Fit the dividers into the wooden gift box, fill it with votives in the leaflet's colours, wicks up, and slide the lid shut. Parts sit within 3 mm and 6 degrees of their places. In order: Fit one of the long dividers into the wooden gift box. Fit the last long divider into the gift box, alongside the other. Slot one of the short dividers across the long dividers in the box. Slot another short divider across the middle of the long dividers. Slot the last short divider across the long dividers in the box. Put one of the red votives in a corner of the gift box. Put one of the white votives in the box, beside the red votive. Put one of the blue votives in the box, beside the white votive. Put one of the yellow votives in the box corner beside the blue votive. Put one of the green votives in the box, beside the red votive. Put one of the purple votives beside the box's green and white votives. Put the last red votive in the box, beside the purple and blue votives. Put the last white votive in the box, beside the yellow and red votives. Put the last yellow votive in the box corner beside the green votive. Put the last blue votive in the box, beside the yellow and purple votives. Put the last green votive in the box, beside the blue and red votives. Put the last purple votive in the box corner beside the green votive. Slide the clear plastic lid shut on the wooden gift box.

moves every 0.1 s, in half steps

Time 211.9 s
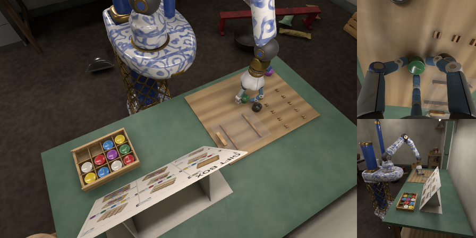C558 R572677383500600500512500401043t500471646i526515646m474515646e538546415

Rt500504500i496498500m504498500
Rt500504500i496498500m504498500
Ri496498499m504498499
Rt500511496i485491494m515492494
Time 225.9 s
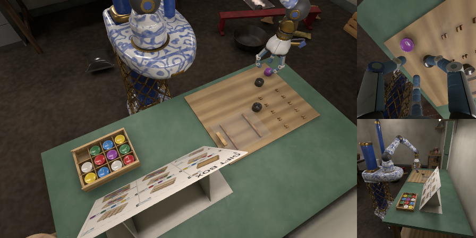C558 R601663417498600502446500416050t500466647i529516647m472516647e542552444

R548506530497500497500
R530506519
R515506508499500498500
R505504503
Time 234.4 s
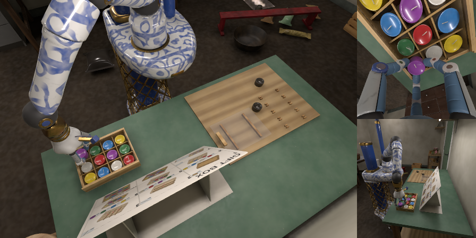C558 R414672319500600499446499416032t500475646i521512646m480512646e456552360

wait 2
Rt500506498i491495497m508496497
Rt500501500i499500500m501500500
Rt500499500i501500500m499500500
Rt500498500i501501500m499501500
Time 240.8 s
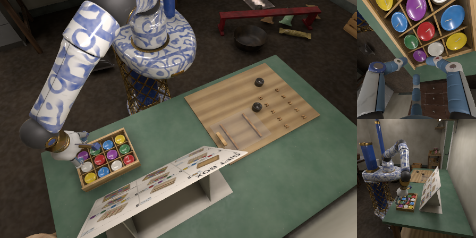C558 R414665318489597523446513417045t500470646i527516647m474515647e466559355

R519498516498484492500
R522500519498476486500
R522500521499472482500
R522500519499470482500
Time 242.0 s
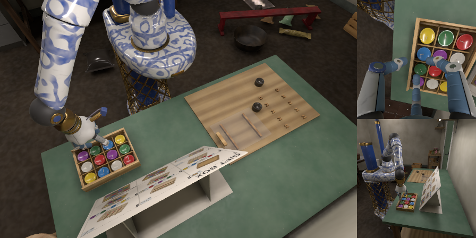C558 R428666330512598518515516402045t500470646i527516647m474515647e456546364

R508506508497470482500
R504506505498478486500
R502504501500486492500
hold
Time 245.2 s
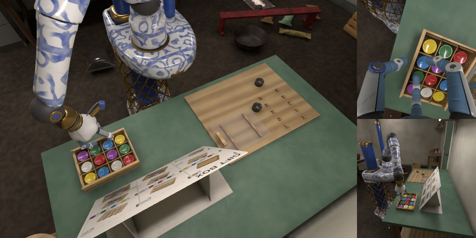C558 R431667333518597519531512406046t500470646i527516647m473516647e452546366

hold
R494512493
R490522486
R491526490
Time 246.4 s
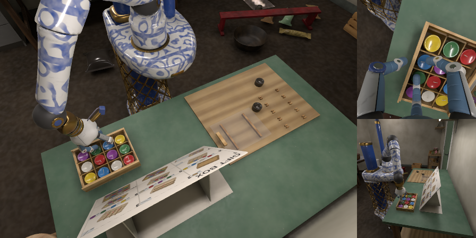C558 R430672332518597518531512406044t500470646i527516647m475515646e450550363

R502502506
hold
R501502504m497501501
R501502504
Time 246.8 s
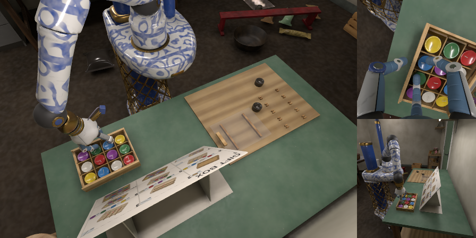C558 R430672332518597518531512406044t500470646i527516647m475515646e450550364

R502502506
Rm496501501
hold
R499494502m496501502
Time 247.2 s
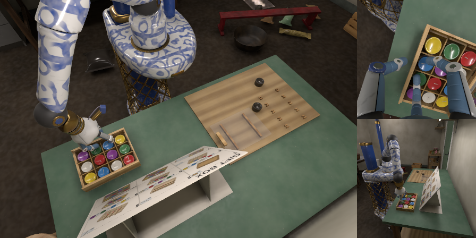C558 R430672333518597518531512406045t500470646i527516647m474515646e450549364

R499484502m496501502
R500472500m499500501
R502468499m502499499
R500480500
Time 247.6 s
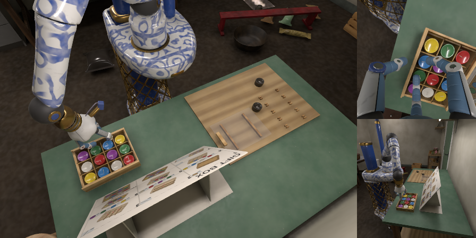C558 R430667333518597518531512406046t500470646i527516647m472516647e451546366

R500494500
hold
hold
R502492501
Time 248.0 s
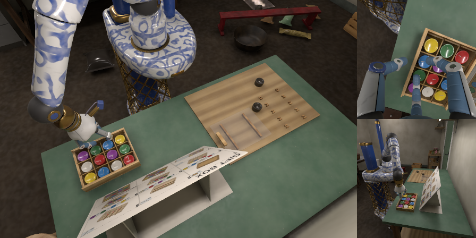C558 R430666333518597519531512406045t500470646i527516647m473515647e451546366

R507486502
R522488506
R539496512
R543504513
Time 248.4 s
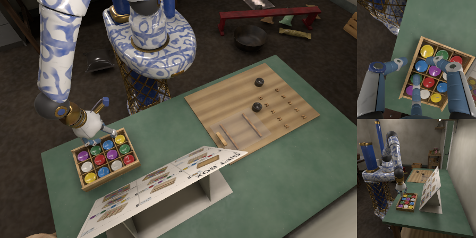C558 R435665335518597518531512406045t500470646i527516647m473515647e454543368

R536508511
R522508506
R511506503
hold
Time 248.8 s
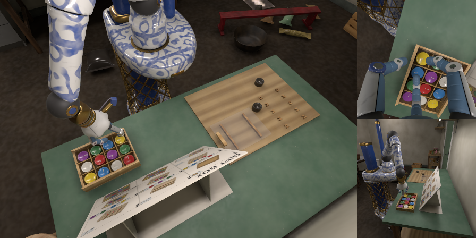C558 R440666336518597519531513406045t500470646i527516647m473515647e456542368

hold
hold
R498512501
R499524502
R500528500
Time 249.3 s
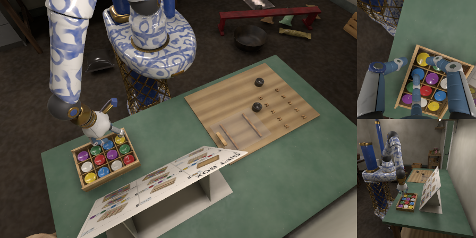C558 R440669336518597519531513406045t500470646i527516647m473515647e455544367

R500524500
R500516500
R500508500
R501504504
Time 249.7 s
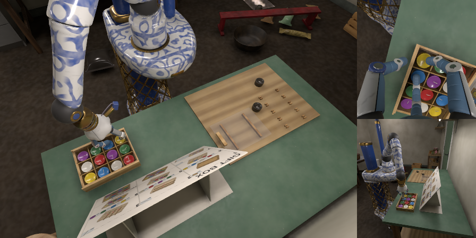C558 R440672336518597519530512406044t500470646i527516647m475514646e455546365

R502502506
R502502506
R500502506m498501501
R500502506m497501502
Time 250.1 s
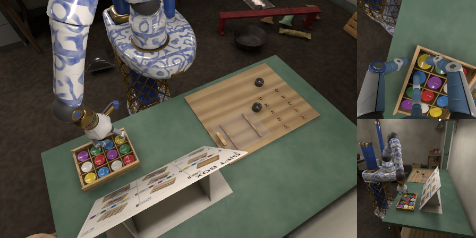C558 R440672337518597518531512406044t500470646i527516647m476515646e454545365

R502502506
R502502506m496501502
Rm495501502
R499502504
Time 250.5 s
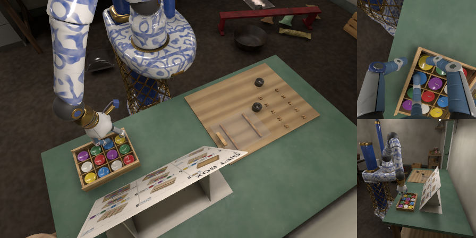C558 R440672338518597518531512406044t500470646i527516647m476515646e454545366

R499502504m495501502
Rm494501502
R501502502
R501494502
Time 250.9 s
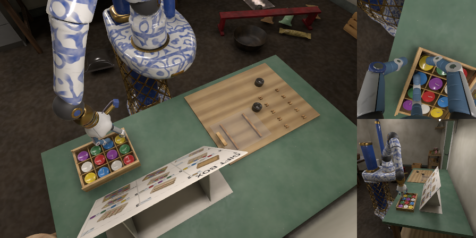C558 R440672338518597518531512406044t500470646i527516647m475515646e454545366

R501484502m493501502
R501474502m497500501
R500470500m502500499
R500480500m504499499
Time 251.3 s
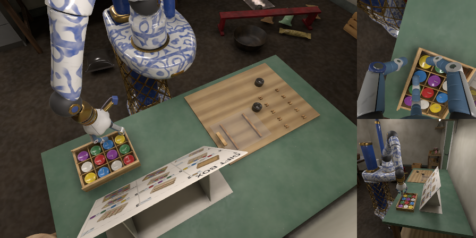C558 R440668339518597518531512406048t500470646i527516647m470516648e455542368

R500492500
hold
Rm501500499
R499498498
R499492496
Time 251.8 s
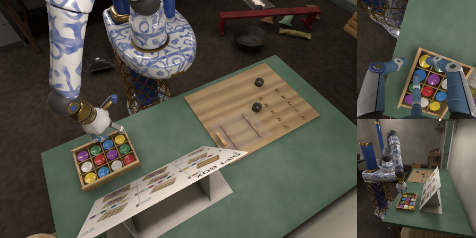C558 R440666338518597519531513406045t500470646i527516647m474515647e455541369

R497486488
R491490469492500502500
R486496450485502504500
R482500428479502506500e500508492
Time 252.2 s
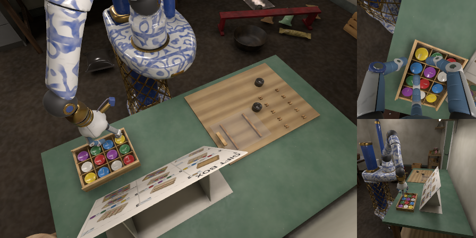C558 R438665332517598513530508405045t500470646i527516647m474515646e455541369

R479500417473502507500e497510490
R478502415469502509500e491508496
R481502422469502507500e485508500
R484504436467500507500
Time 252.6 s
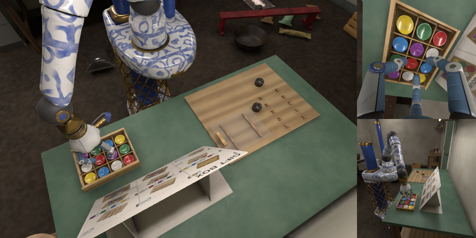C558 R434665314512599494529490405045t500470646i527516647m474515646e454544367

R489506451469502509500
R493506473477502506500
R496506487485502504500
hold
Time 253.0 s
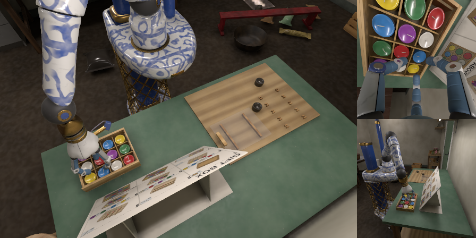C558 R432666306508597477528476407045t500470646i527516647m474515646e450543368

R500500500496500501500
hold
hold
R500512500
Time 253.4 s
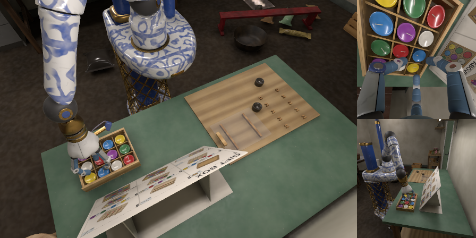C558 R432666306507597475528474408045t500470646i527516647m474515646e450543369

R500524500
R500526500
R500522500
R500516500
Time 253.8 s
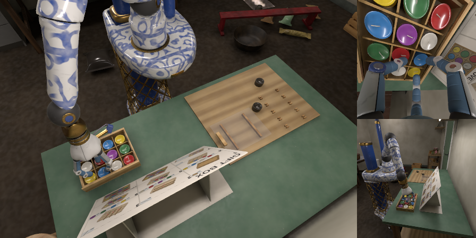C558 R432671306507597475528474408045t500470646i527516647m474515646e448546367

R499508498
R499504496
R500504494
R500504494t500498501
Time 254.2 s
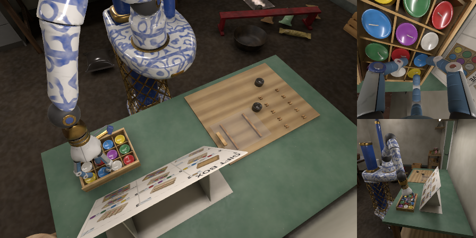C558 R432672306507597476528475407044t500471646i527516647m474515646e448547366

R501502496
R501502496t500498502
R500504494t500498502
hold
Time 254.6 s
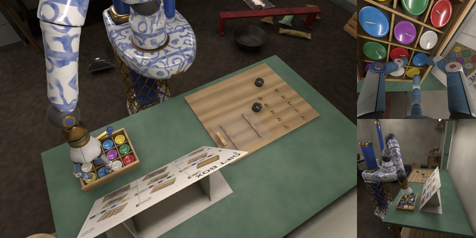C558 R432672305507597476528475407045t500471646i527516647m474515646e449547366

R499504496t500497501
R499504496
R499504496t500496501
hold
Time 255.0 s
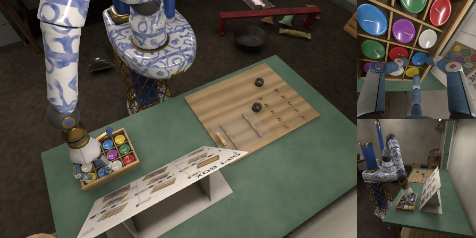C558 R432672304507597476528475407045t500470647i527516647m474515646e449547366

R499504498
R499496498
R499486498
R500474500t500499500
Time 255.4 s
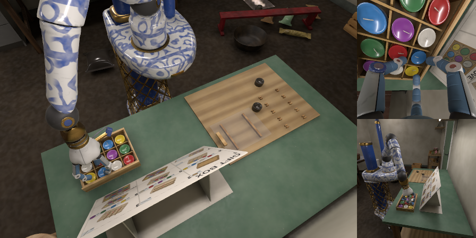C558 R431671304507597476528475408047t500468648i527516647m474515646e449547366

R501470502t500501499
R500478500t500502499
R500492500
hold
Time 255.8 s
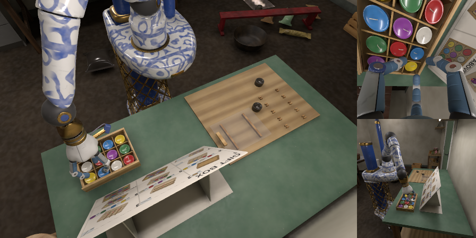C558 R431666304507597475528474408046t500469647i527516647m474515646e450544368

hold
R511494503501506498500t500503500i497498500m502499500
R525490508505512496500t500503499i496497499m503498499
R544488515507518496500t500512496i485491494m514492495
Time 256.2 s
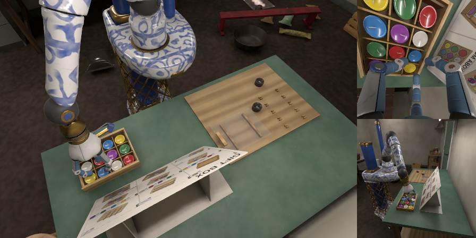C558 R435665305507597477522476406040t500472646i524514646m475514646e452543368

R562490520509522495500t500501500i499499500m501500500
R580490528509524495500t500508497i490494496m510494496
R596492533510524497500t500496502i506503503m495503503
R603492536510524497500i504503502
